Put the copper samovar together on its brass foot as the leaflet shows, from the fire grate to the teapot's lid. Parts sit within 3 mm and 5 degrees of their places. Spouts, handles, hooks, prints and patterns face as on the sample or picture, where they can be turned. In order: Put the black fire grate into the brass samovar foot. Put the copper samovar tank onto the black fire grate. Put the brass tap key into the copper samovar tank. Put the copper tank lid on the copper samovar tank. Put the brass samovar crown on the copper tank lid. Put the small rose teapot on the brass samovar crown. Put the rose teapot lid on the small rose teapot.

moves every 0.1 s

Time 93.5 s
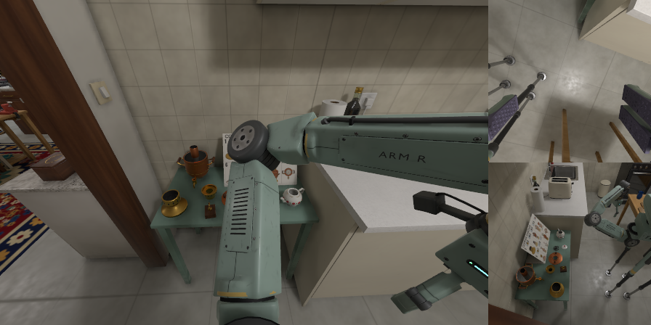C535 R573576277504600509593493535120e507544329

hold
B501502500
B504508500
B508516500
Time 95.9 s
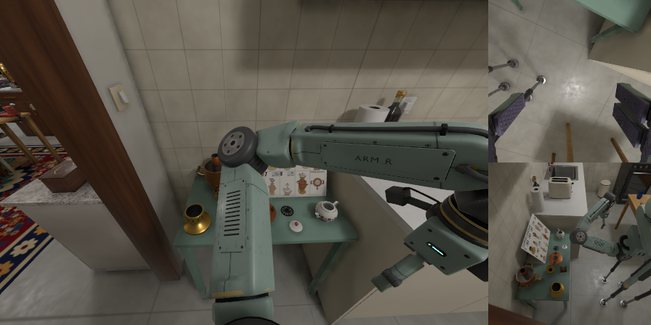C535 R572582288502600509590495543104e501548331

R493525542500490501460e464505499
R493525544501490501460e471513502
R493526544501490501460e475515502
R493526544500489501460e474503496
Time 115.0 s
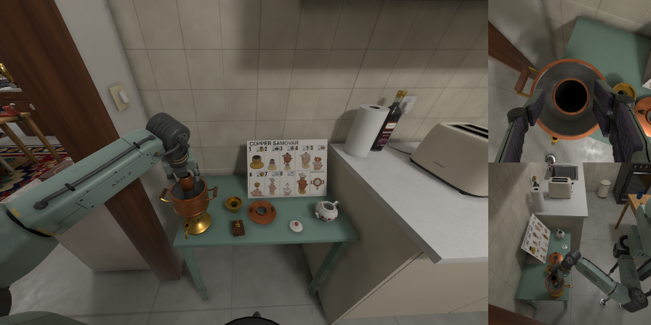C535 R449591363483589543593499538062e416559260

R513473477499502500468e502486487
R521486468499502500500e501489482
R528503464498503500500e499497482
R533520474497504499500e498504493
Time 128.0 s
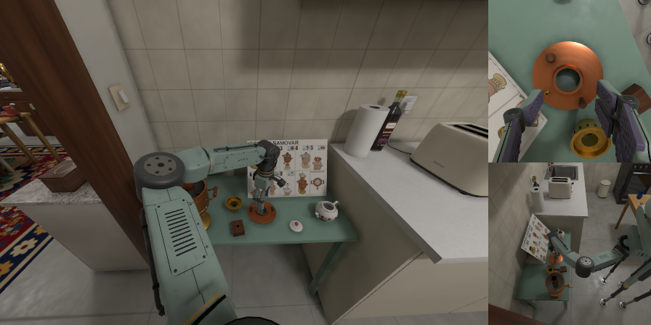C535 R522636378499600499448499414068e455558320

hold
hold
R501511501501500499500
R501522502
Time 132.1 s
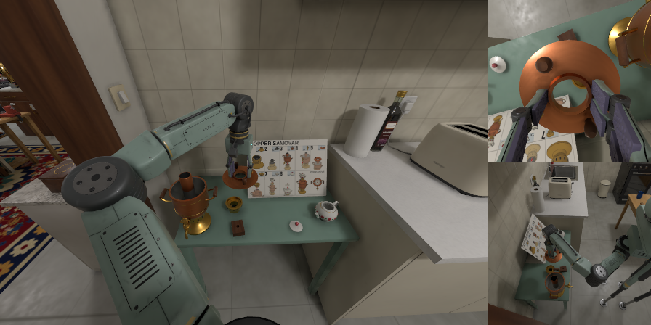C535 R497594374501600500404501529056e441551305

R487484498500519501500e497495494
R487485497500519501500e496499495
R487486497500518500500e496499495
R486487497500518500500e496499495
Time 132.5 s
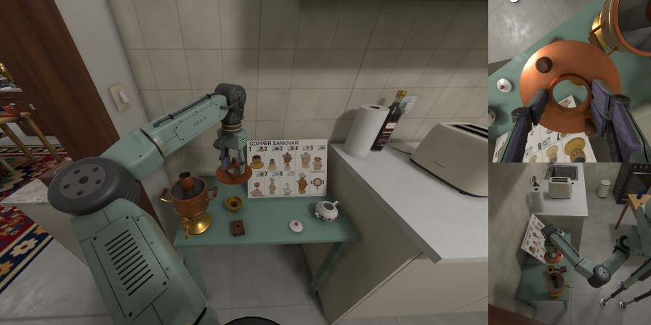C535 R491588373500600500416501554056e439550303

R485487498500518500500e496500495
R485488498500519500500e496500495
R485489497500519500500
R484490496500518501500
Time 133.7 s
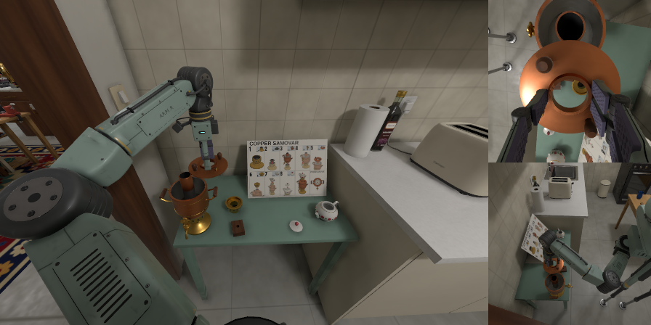C535 R469578369500600500486500599056e433548293

R481497496500518500500e494503493
R479498496500519500500e493505493
R479499496500519500500e494504492
R481498497500518500500e496495489
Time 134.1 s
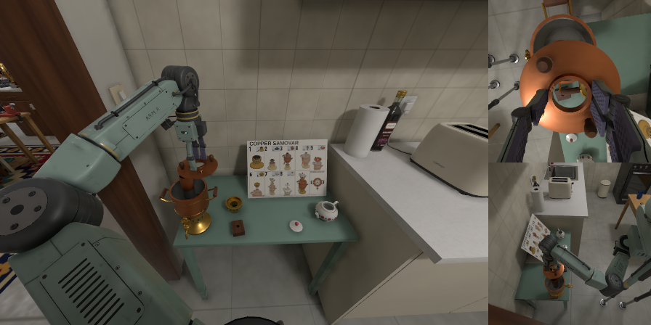C535 R460577367500600499515501599056e430550290

R481498497500518500500e497493488
R481498496500519500500e496498491
R482501496500519501500e495504494
R485505498500516501500e495505494
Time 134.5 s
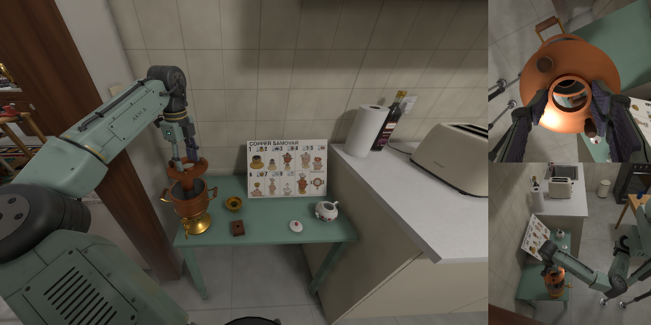C535 R452577366499600500541501591056e428549286

R486510498500514500500e495503492
R490514498500508500500e496499490
R495515499e496501492
R498510499e497502495
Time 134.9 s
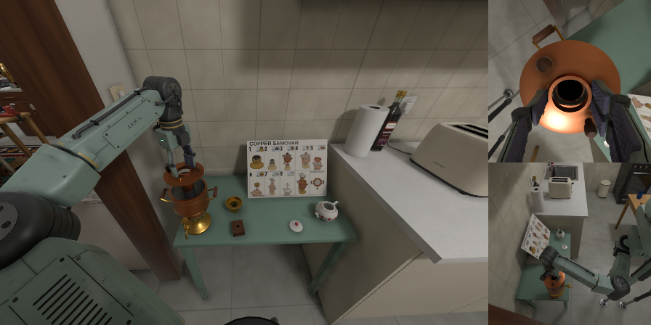C535 R448583365499600500550501586056e426550283

R499503500e499500498
hold
hold
hold
R501501500
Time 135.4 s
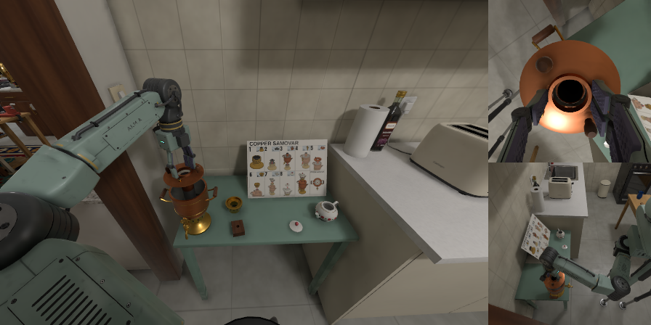C535 R448584365499600500550501587056e426550282

R501504499
R501505499
R500505500
R500505500
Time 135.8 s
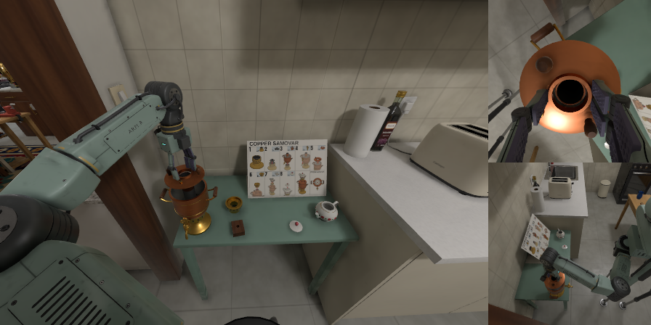C535 R448586365499600500550501587056e425551282

R500505500
R500505500
R500505500
R500505500
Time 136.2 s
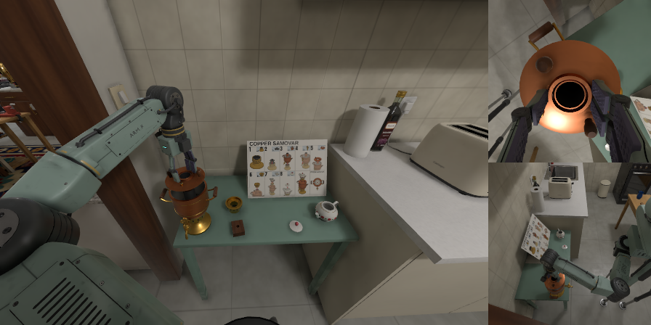C535 R448589365499600499550501587056e425553282

R500505500
R500504500
R500504500
R500505500
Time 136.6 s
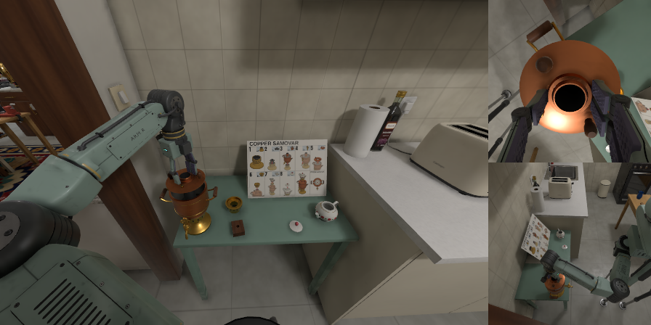C535 R448591365499600499550501587056e424554282

R500505500
R500505500e499501498
R500505499e499500497
R500505499500501500500e499501498
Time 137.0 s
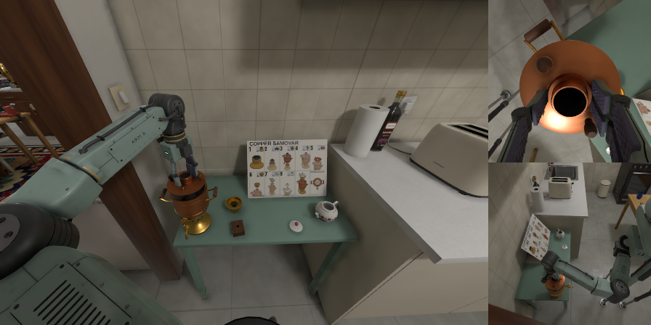C535 R448593365499600500550501587056e424555281

R500505500
R500505500
R500505500
R499504500
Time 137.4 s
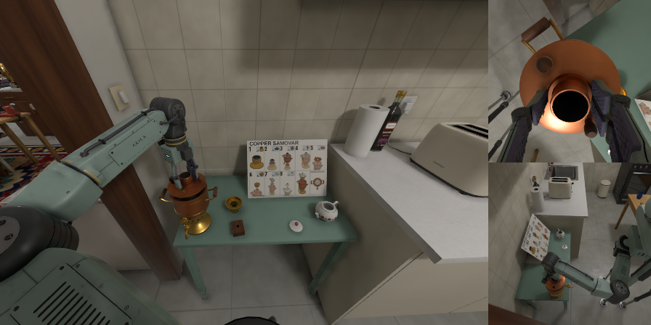C535 R448596365499600500551501586056e423556281

R500504500
R500505500
R500505500
R500505500
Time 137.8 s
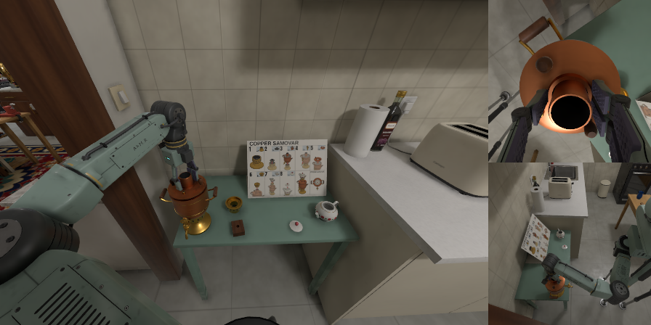C535 R448598365499600500551501586056e423557281

R500505500
R500505500
R500504500
R500502500
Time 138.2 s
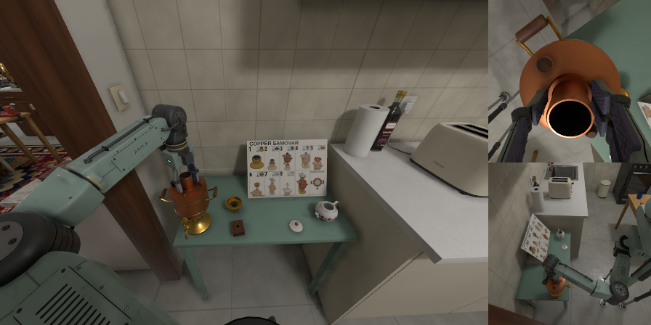C535 R448600365499600500551501586056e422559281

hold
hold
R500502500500500500510
R500501500
R500500500
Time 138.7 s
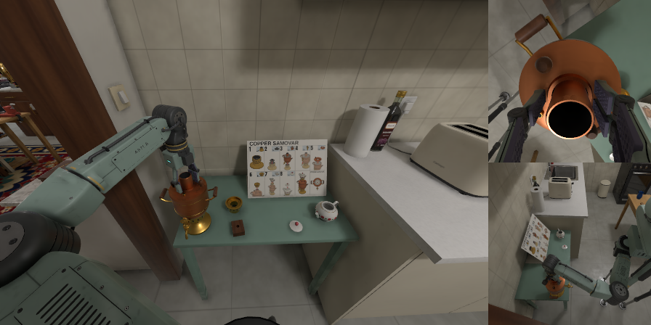C535 R448601365499600500551501586065e422559281

R500496500
R500486500e503490500
R502476500e505485500
R511472499501502501500e506485502
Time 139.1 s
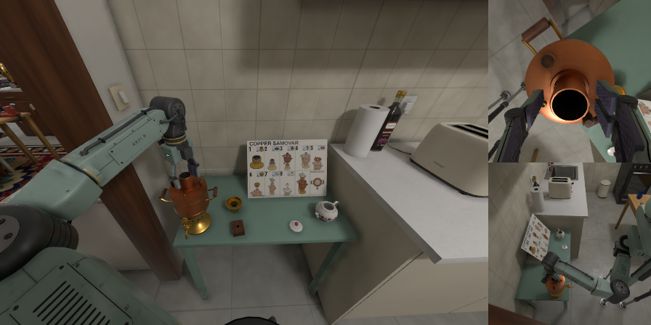C535 R449593365499600500551501586066e424555281

R521476499502505502540e506487503
R535494498504508504540e505492505
R546512498505510506540e503498505
R552521498506512506500e504502510
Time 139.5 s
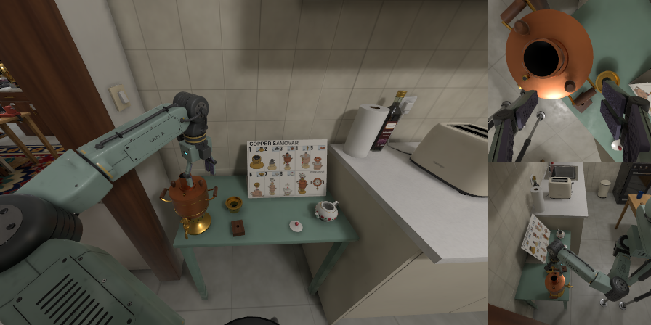C535 R465593364492599507562499579085e426552283

R551521498506512506500e506501513
R550521498505512506500e509500517
R549523500505512505500e511501521
R544530504506513505500e511505522
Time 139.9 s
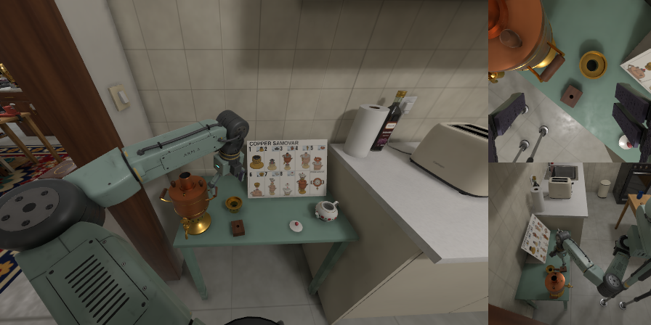C535 R487603364485597517575500566108e430552291

R535537509507513506500e510510522
R522543515508513505500e506517518
R511548520508513504500e501522513
R502547521507512504500e499523509
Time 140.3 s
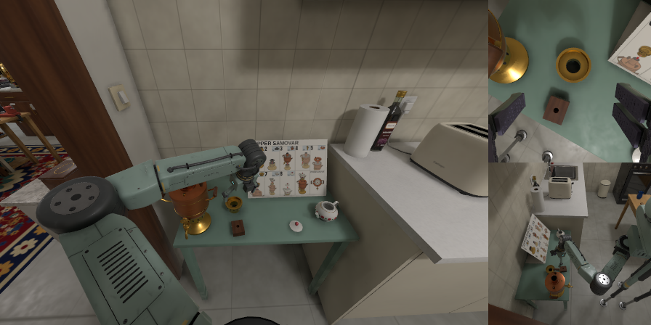C535 R496622371482593531587500550108e433558299

R499544520506511503500e499522507
R498534516505507502500
R497521510503503501500
R497510505
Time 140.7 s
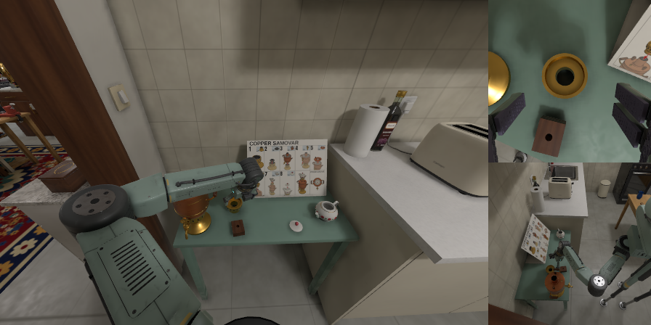C535 R495635377483591538591500542108e433565302

hold
hold
R499500500
hold
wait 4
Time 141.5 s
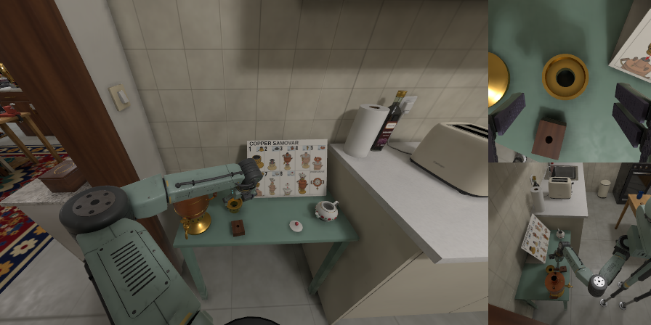C535 R495635377483591538591500542108e433566302

R495507504500500500485
R491514509
R489520512
R490523512
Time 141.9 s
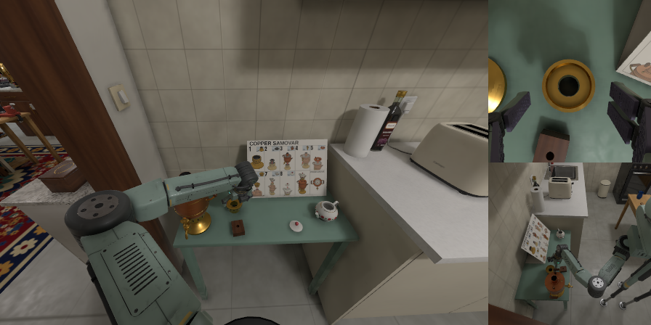C535 R491642381483591538591500542094e432569302

R492523511
R495521509
R497516507
R498511504500501500472
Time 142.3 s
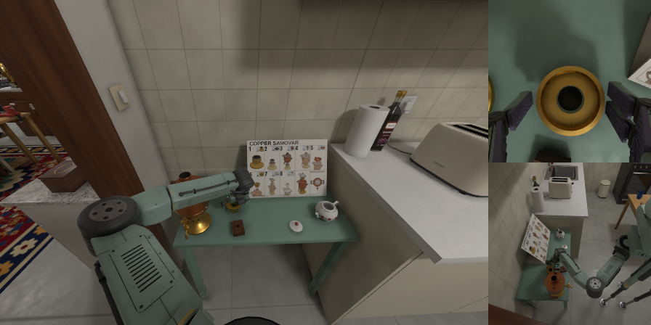C535 R489650384483591538591500542093e432575303

R499505502e501498501
R500502501e501497501
hold
hold
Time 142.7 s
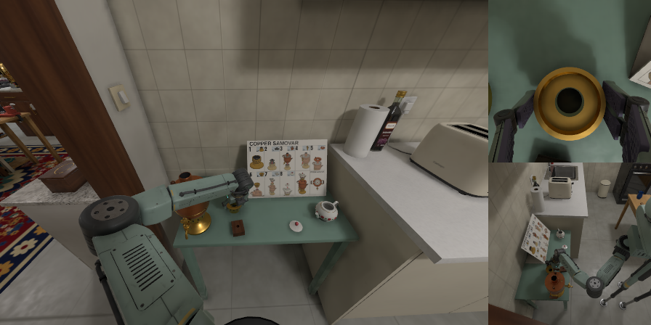C535 R489651385483591538591500541080e433575304

R500501500
hold
hold
R500490500
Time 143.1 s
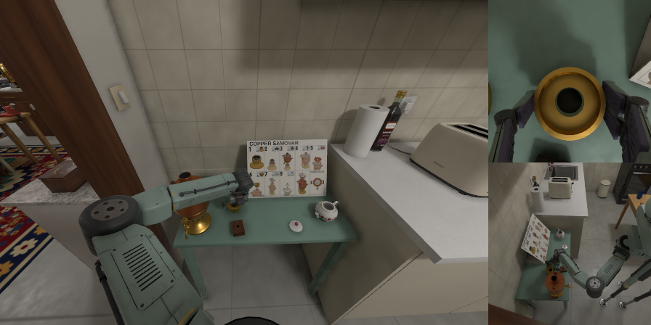C535 R489651385483591538591500541080e433575304

R500477500
R500464503
R500455506
R499452511e506476501
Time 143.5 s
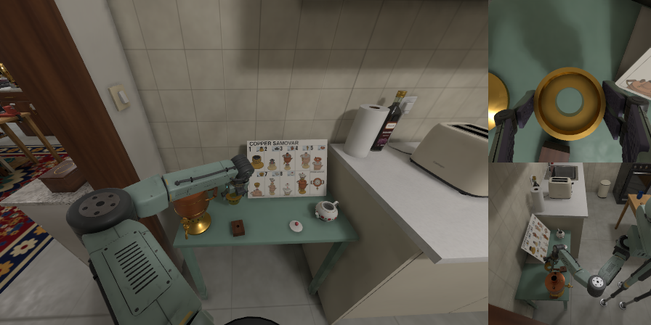C535 R489635387483591538591500541080e433569303

R499450516e508476503
R498450518e510476504
R494452515501499501500
R487453507
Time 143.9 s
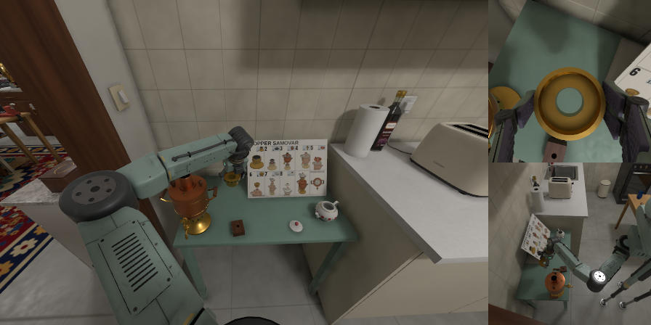C535 R487613393483591538591500542080e436558303

R481455497
R474459487500500500500e489482477
R470464480e486482470
R468467475e482496470
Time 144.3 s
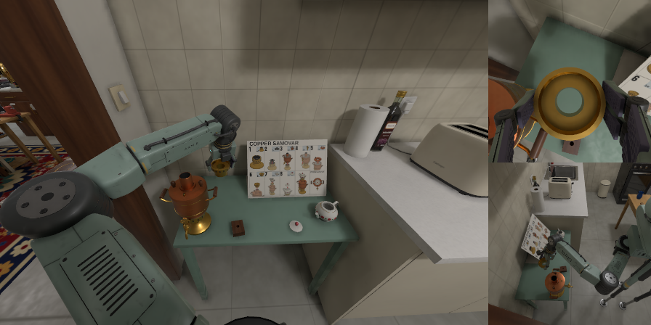C535 R475595387483591538591500542080e432551294

R468469474e482506473
R467468475
R467468474499499500500
R468468474
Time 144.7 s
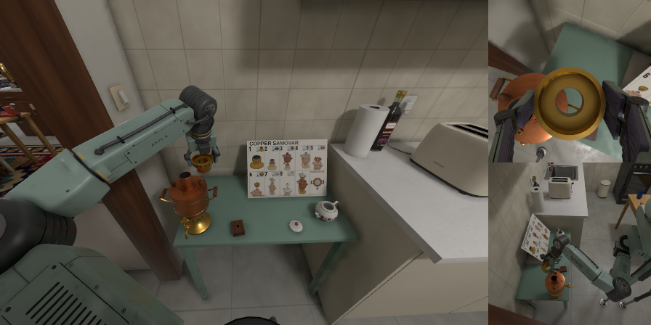C535 R461581376483591538591500542080e425551281

R468471475
R469482477e491498471
R473496479e491503473
R483508487e492507482
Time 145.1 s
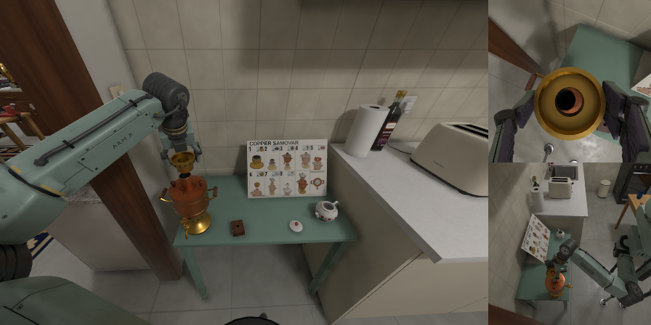C535 R449575366483591538590500543080e421550268

R493514495e495508492
R499510499
R500504500
hold
hold
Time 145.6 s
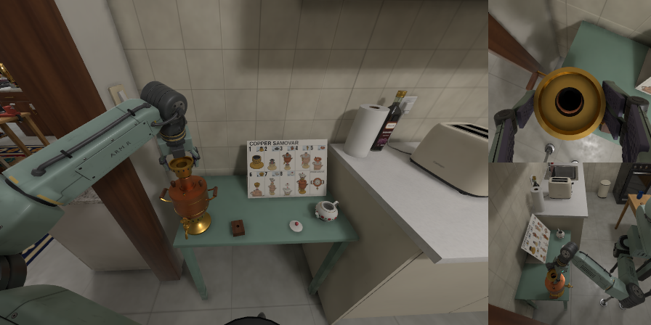C535 R448579365482591537590500543080e420553266

R500501500
R500503500
R500505500
R500505500
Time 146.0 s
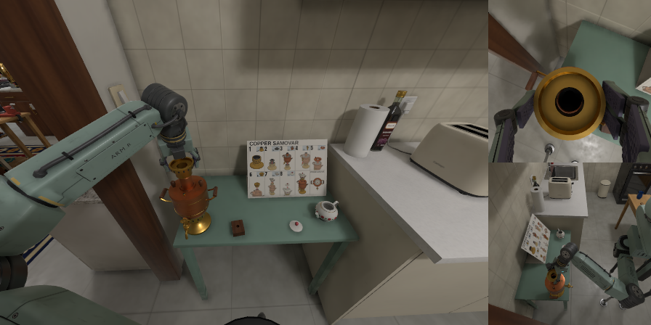C535 R448580365482591537590500543080e419553266

R500505500
R500505500
R500505500
R500505500
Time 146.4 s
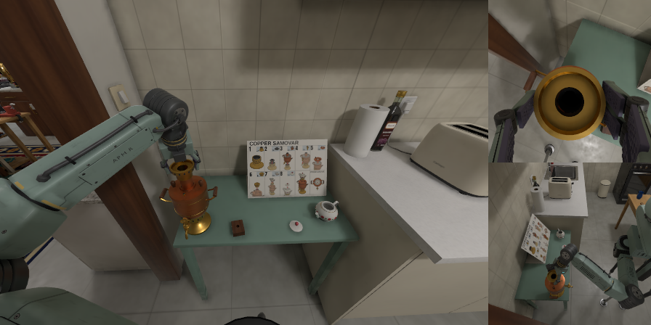C535 R448583365482591537590500543080e419555266

R500505500
R500505500
R500505500
R500505500
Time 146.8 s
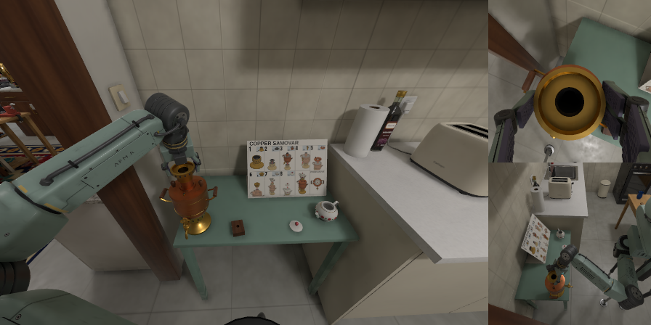C535 R448585365482591537590500543080e418556266

R500504500
hold
hold
R500500500
hold
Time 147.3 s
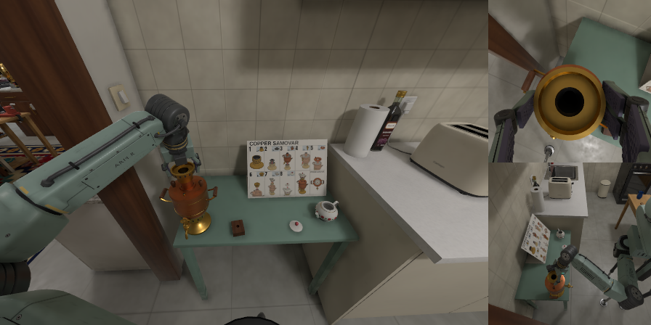C535 R448585366482591538590500543080e418556266

hold
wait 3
R500500500500500500520
R500499500
hold
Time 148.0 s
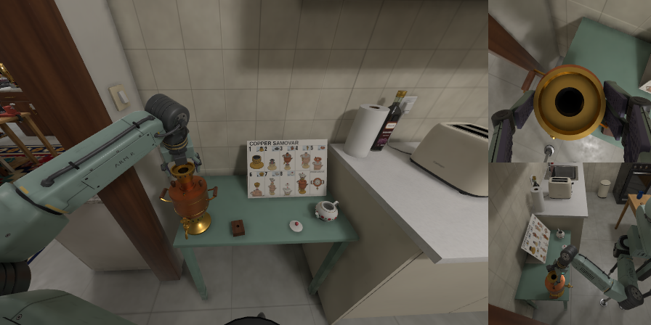C535 R448585366482591538590500543086e418556266

R501497499
R502487497
R507478496500501500500
R524481497499506500500
